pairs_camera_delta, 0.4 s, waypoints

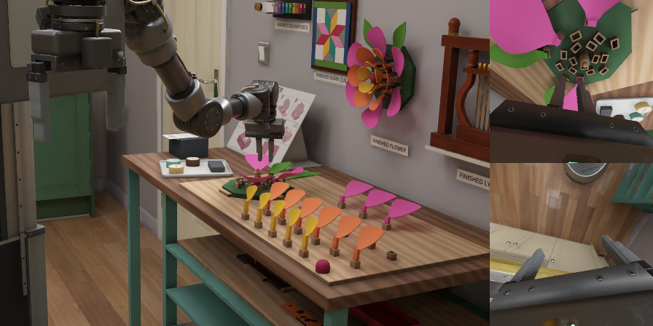R -211 -48 921, -2 97 23, 59 -17 79, 110. L 62 -18 2162, 3 89 46, -98 -7 20, 22. Base. Camera 1432, 2 -97 -23

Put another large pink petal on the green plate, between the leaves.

R: position x=+1 y=+0 z=+0 | L: position x=+125 y=+9 z=-103 rotation rx=-1.4 ry=+26.1 rz=+7.9 | base forward=+0 left=+0 turn_left=+0.0
